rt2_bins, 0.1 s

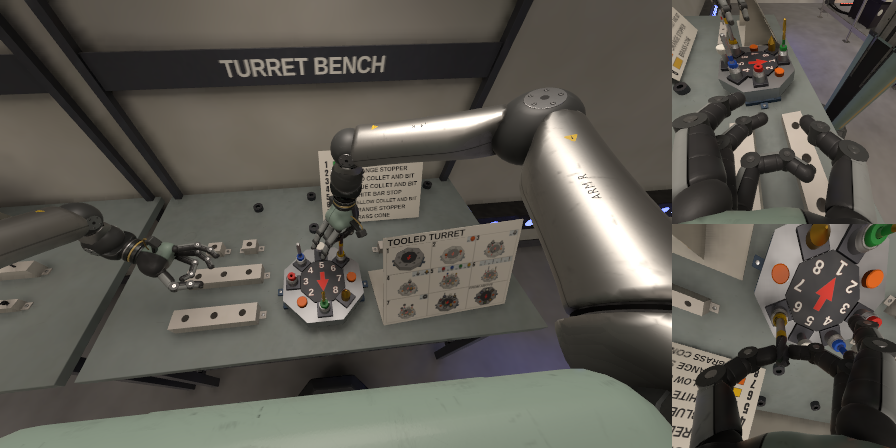R 533 -54 196, -3 5 -100, -51 86 6, 8, tips 0 -15 128, 23 78 145, 0 11 131, -23 81 144. L 446 330 198, -22 -86 -46, -97 26 -1, 36, tips 0 28 145, 23 -51 147, 0 -26 146, -23 22 97. Base. Head -5 50. Camera 133 -4 751, 64 -6 -77, -9 -100 0

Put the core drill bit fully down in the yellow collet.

0 128 128 126 128 128 128 255 128 128 128 128 128 128 128 128 128 128 128 128 128 128 128 128 128 128 182 128 128 128 128 128 128 128 128 128 128 128 128 128 128 128 128 128
